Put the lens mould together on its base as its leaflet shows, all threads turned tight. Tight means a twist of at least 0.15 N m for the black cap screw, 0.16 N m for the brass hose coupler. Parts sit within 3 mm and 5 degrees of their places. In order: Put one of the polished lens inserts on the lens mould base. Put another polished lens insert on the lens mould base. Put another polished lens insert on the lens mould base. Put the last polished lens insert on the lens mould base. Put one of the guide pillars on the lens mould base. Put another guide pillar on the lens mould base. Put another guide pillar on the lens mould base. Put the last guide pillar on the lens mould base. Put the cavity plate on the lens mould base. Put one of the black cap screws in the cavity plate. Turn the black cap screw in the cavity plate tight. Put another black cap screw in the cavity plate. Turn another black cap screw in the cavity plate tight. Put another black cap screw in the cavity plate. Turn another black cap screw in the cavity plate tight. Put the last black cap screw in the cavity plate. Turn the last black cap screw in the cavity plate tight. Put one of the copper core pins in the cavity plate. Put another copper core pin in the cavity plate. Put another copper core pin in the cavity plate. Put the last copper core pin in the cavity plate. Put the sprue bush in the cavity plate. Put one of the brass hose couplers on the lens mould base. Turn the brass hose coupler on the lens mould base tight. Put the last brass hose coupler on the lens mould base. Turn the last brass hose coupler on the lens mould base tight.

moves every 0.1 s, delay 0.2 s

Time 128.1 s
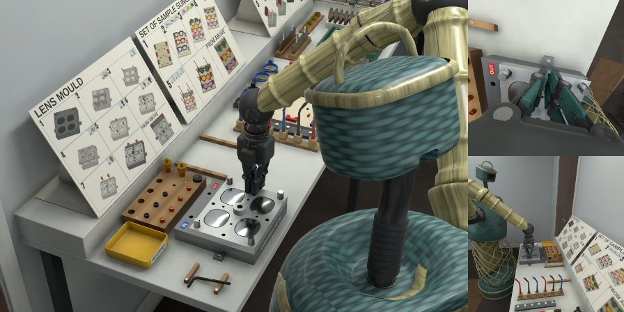C536 R512760576500600499581500441006e601624541

R500500499500547499500
R500500499500528499500
R500500499501509500500
R500500499501501500500
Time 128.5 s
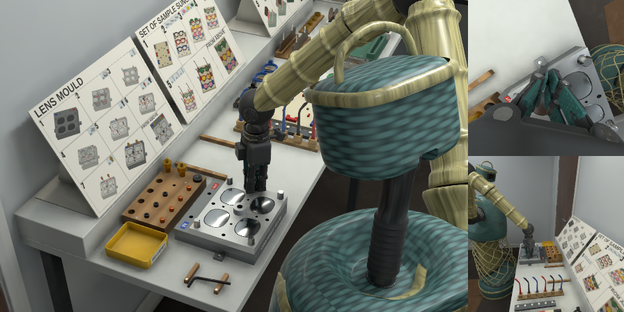C536 R512760576500600500523500403006e589615534

hold
R500500499500500500513
hold
R500499499
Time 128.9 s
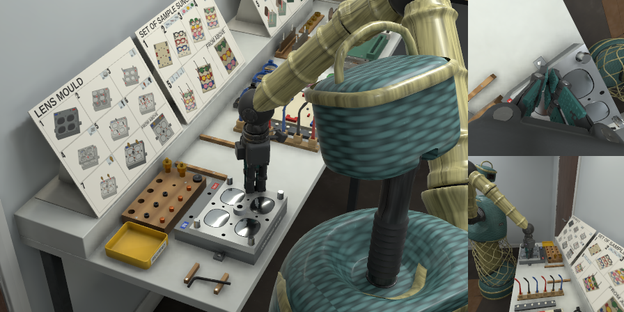C536 R512760576500600500520500402006e587614533

R500500499
R500500499500494500500e501514512
R500501499500475500500
R501501499500456500500e522528525
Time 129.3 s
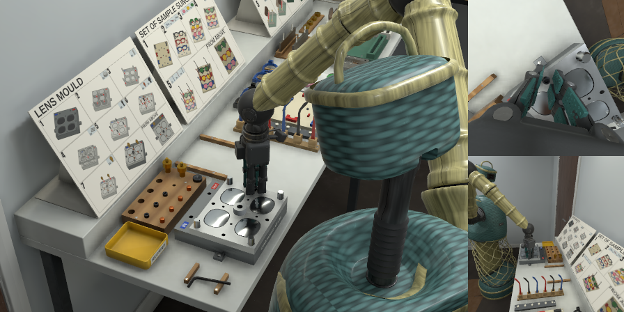C536 R512760576500600500521500402019e587614533

R501501499500448500500e526532527
R501500499500447500500e524533525
R501500499500446500500
R500501498500446500500e518532522
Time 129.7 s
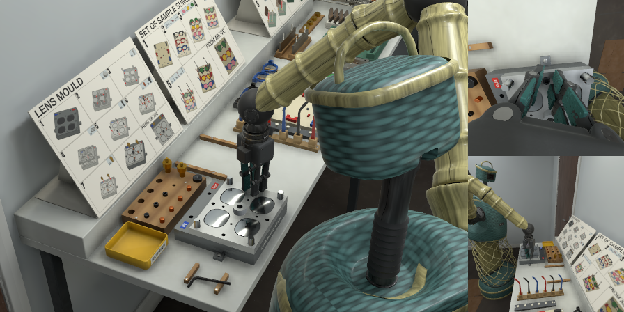C536 R512760576500600500575500434019e597620539

R500501499500446500500e516533521
R501501499500447500500e513531519
R501500499500447500500e511530517
R500500498500446500500
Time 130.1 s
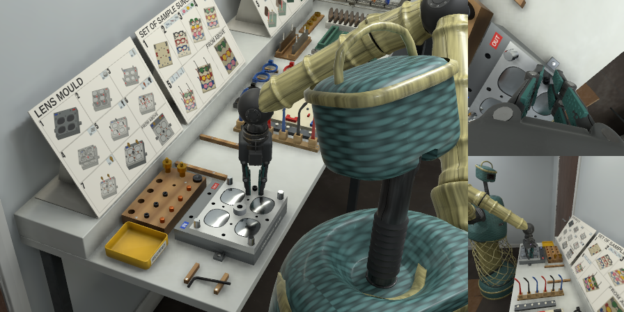C536 R512760576500600500600500508019e608630545

R500501498500446500500e507528514
R500501499500446500500
R500500500500446500500e505526513
R500500499500447500500
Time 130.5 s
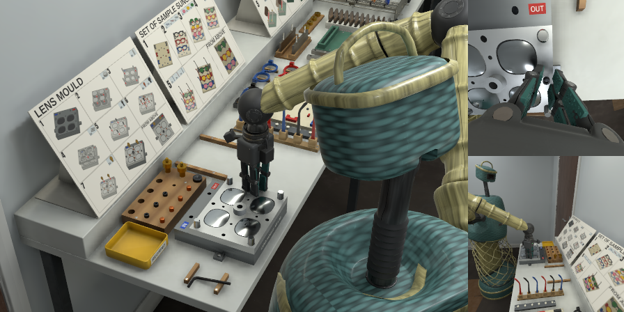C536 R512760576500600500563500578019e615639550

R500501498500447500500e503524511
R500501498501446500500
R500500499500446500500e501522509
R500500499500446500500
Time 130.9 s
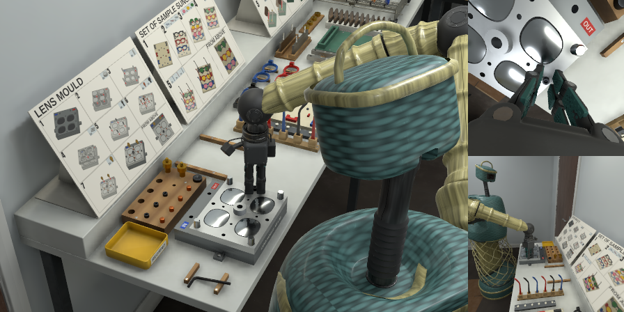C536 R512760576500600500488500599019e619647553

R500500499500447500500e499521509
R500500499500449500500
R501501499500449500500e498518507
R500501498500449500500
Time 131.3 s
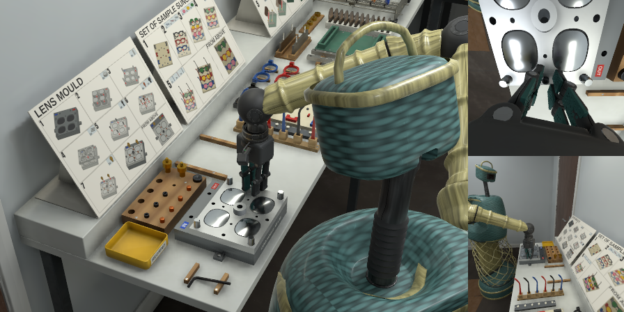C536 R512759576500600500421500561019e623653555

R500501498500449500500e497518507
R500500499500449500500
R501500499500449500500e497516506
R500500499500449500500
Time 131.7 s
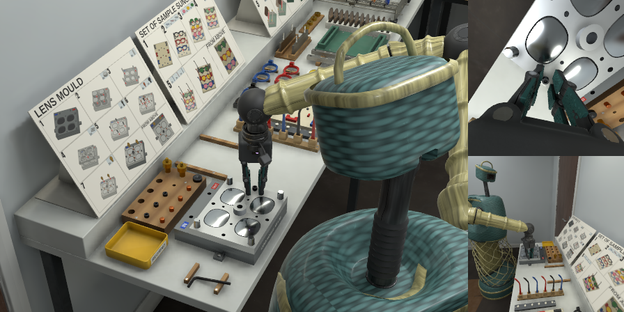C536 R512759576500600500401500489019e625658556

R500500499500464500500
R500500499500484500500
hold
R500501498500500500480
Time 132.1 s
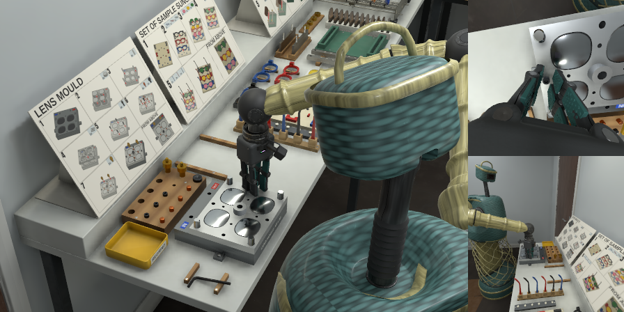C536 R512759576500600500425500434019e626661557

hold
R500500499
Re494508504
R500500499500501500500
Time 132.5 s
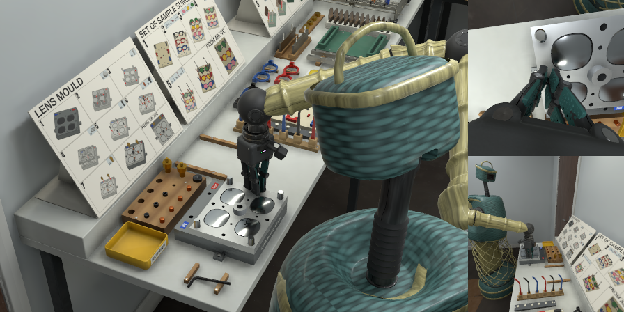C536 R512760576500600500425500433007e626661557

R500500499500516500500
R500500499500536500500e490499502
R500500499500548500500
R500500499501551500500e489495501
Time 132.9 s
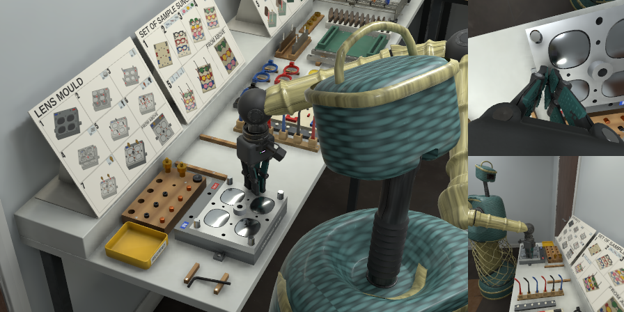C536 R512760576500600500415500447006e626661557

R500500499501551500500
R500500499500551500500e487495501
R500500499500552500500
R500500499500552500500e486495501
